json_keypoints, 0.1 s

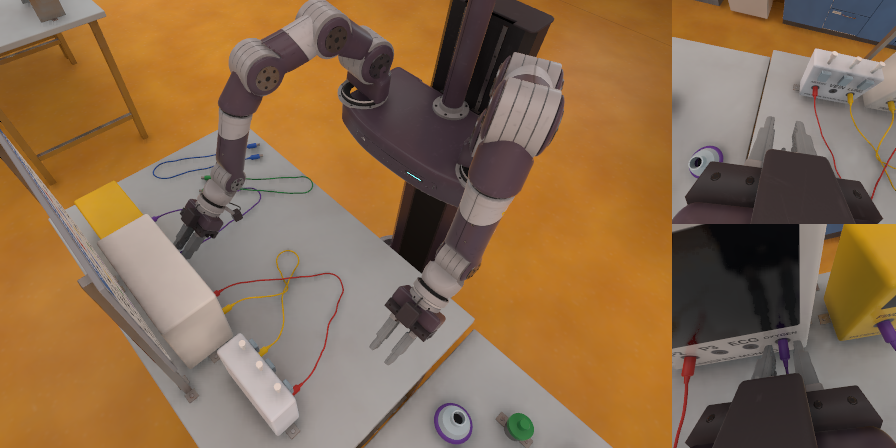R 620 -243 73, 75 -1 -66, -1 -100 0, 28. L 474 291 184, 73 0 -68, 0 -100 0, 28. Base. Camera 745 424 966, -42 -42 -80, -73 68 2
{"right": {"points": [530.5, -242.8, 152.6, 620.5, -219.6, 73.1, 620.1, -267.3, 73.0]}, "left": {"points": [386.0, 291.3, 265.6, 474.1, 267.1, 184.3, 474.2, 314.8, 184.2]}, "base": [0.0, 0.0, 0.000]}

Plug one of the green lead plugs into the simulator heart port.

{"right": {"points": [509.5, -244.7, 169.0, 600.3, -223.6, 89.9, 599.1, -271.3, 90.0]}, "left": {"points": [385.8, 291.4, 265.6, 474.0, 267.2, 184.4, 474.1, 314.9, 184.2]}, "base": [0.1, 0.0, 0.000]}
